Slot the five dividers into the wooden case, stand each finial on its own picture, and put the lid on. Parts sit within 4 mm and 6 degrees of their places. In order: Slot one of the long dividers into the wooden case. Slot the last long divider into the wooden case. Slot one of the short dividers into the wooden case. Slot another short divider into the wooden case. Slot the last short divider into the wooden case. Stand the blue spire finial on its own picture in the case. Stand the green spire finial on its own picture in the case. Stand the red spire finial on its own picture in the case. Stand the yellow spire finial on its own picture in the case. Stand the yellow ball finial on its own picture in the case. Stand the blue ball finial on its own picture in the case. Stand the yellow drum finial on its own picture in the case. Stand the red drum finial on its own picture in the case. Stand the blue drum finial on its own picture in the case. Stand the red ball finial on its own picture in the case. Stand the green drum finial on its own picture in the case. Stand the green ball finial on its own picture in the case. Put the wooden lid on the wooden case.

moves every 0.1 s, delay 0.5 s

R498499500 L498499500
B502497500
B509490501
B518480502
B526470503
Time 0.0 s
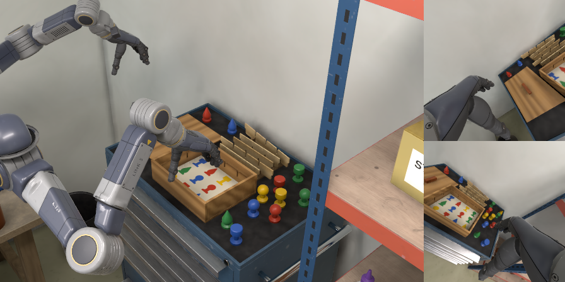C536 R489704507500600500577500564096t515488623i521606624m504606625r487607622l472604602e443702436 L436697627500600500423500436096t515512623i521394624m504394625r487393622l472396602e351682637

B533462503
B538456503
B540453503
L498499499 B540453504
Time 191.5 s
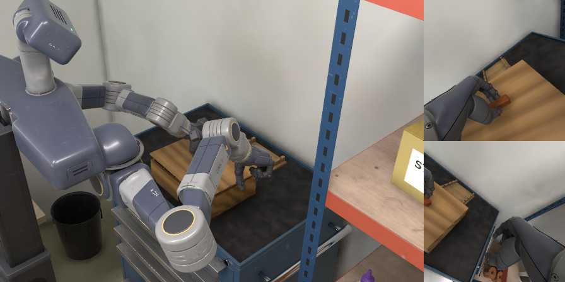C536 R527719512500600500576500565023t515520624i515573626m507543574r490540566l479539559e491673417 L494743568505600501425505434013t515468624i524441626m506440625r490457556l478458551e425715610

hold
hold
L498498501
hold
hold
L498498500
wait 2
L498499500
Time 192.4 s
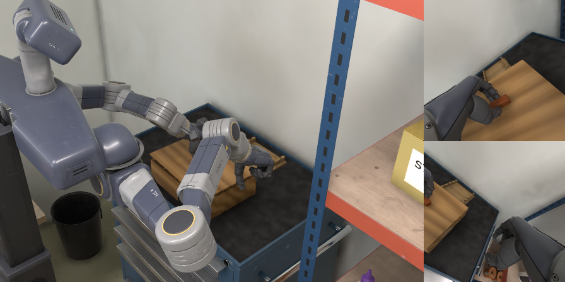C536 R527719512500600500576500565023t515520624i515573626m507543574r490540566l479539559e491673417 L494744569506600501425505434013t515468624i524441626m506440625r490457556l478458551e424716610

L498500500499500499500
hold
L499500500
L501500499
L501500499
L500501500500500499500
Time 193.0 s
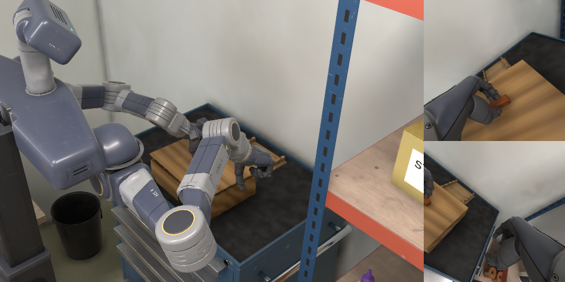C536 R527719512500600500576500565023t515520624i515573626m507543574r490540566l479539559e491673417 L494744569506600501425505434013t515468624i524441626m506440625r490457556l478458551e424716610

L498502500500500498500
L497503500500500497500
L497503501
L497502500500500499500
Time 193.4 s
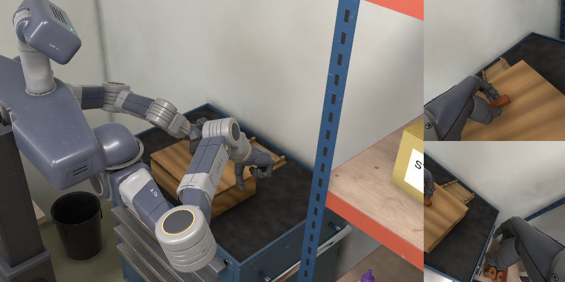C536 R526719512500600500576500565023t515520624i515573626m507543574r490540566l479539559e491673417 L495745568507600500425505434013t515468624i524441626m506440625r490457556l478458551e424716610

L497500500
hold
hold
hold
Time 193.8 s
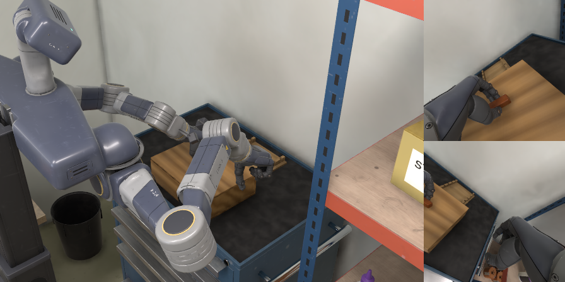C536 R527719512500600500576500565023t515520624i515573626m507543574r490540566l479539559e491673417 L495746568510600500425507434013t515468624i524441626m506440625r490457556l478458551e423718610

L498501500t502488497i499505498m499505498
Lt500499500i500501500m500501500
Lt500502500i500498500m500499500
Lt500502500i500497500m500497500
Lt500503500i500496500m500496500
Lt500507500i500491500m500492500r500501502l500501501
Lt500506500i500493500r500502506l500502504
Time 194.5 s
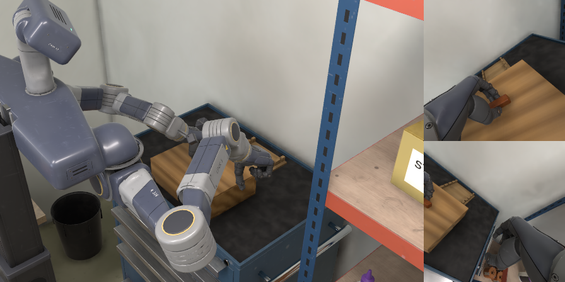C536 R526719512500600500576500565023t515520624i515573626m507543574r490540566l479539559e491673417 L494747568510599500425508434013t515469624i524441626m506440625r490457556l478458551e422718610

Lt500503500r500502506l500501503
Lr500502504l501501505
Lt500499500r500500504l501501504
L499494500l501501504
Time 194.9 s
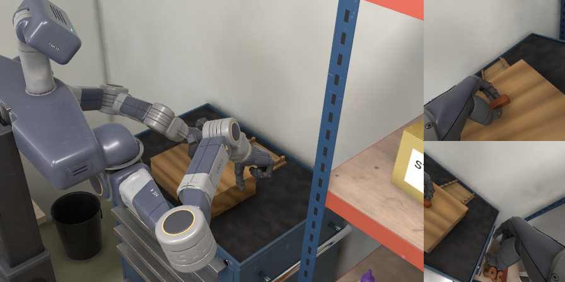C536 R527719512500600500576500565023t515520624i515573626m507543574r490540566l479539559e491673417 L494747568510600500425507434021t515472624i524437626m506436625r490457556l478458551e422718610

L499485500r500499503l500500502
L496473503r500500502e506486503
L491461507l500500501e504480508
L482457514e497481512
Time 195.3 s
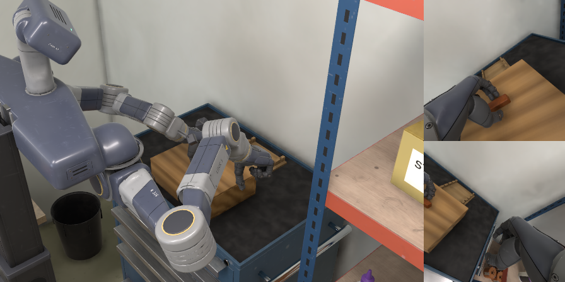C536 R526719512500600500576500565023t515520624i515573626m507543574r490540566l479539559e491673417 L494747568510600500425507434031t515476624i524431626m506431625r490460562l479460556e422718610

L473462522e485479521
L467469529e473468530
L464474532e462462534
L467482527e461465527
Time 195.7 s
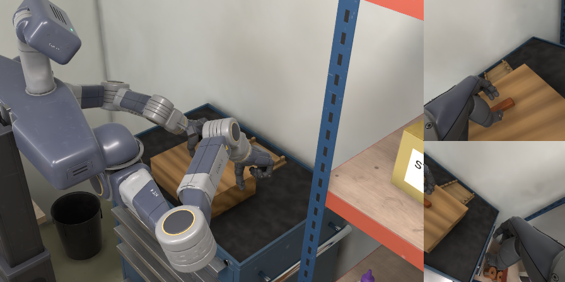C536 R527719512500600500576500565023t515520624i515573626m507543574r490540566l479539559e491673417 L494739569510600500425507434030t515476624i524431626m506431625r490460566l479461559e423715611

L476490519e467475519
L486496511e479485510
Le491493504
hold
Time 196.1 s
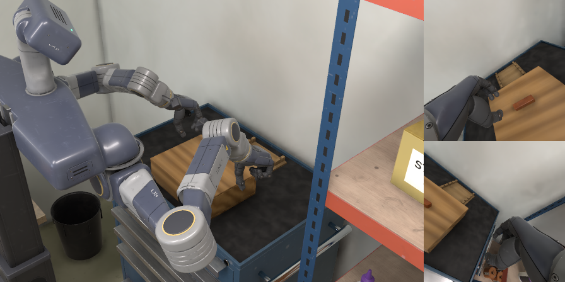C536 R526719512500600500576500565023t515520624i515573626m507543574r490540566l479539559e491673417 L482723579510599500425508434030t515476624i524431626m506431625r490460566l479461560e417705620

R499500500
hold
hold
hold
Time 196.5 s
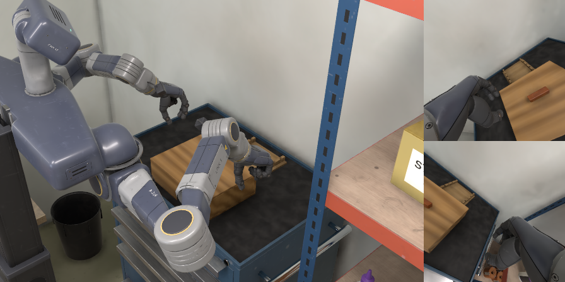C536 R526718512500600500576500565023t515520624i515573626m507543574r490540566l479539559e490673417 L473719587510599500425508434030t515476624i524431626m506431625r490460566l479461560e403693629

hold
hold
hold
hold
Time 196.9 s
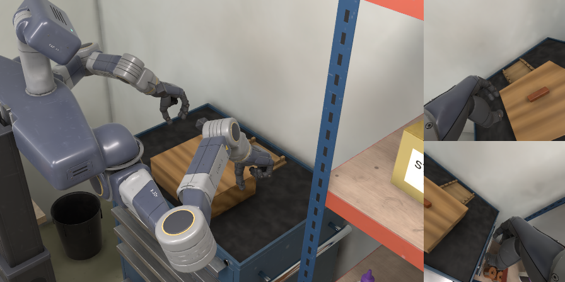C536 R526719512500600500576500565023t515520624i515573626m507543574r490540566l479539559e491673417 L474719587510600500425507434030t515476624i524431626m506431625r490460566l479461560e403693629

hold
hold
hold
hold
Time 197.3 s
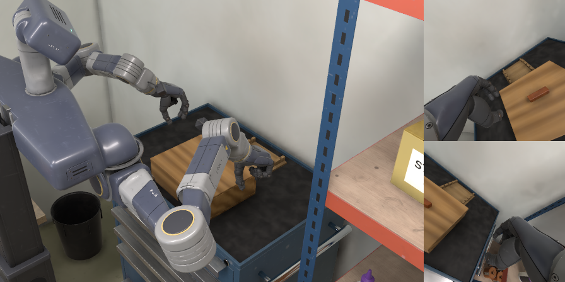C536 R526719512500600500576500565023t515520624i515573626m507543574r490540566l479539559e491673417 L474719587510600500425507434030t515476624i524431626m506431625r490460566l479461560e403693629

hold
hold
hold
hold
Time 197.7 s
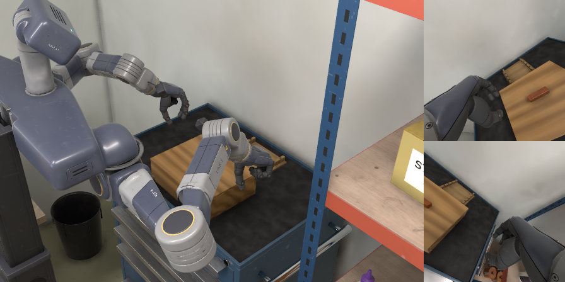C536 R526719512500600500576500565023t515520624i515573626m507543574r490540566l479539559e491673417 L474719587510600500425507434030t515476624i524431626m506431625r490460566l479461560e403693629

done
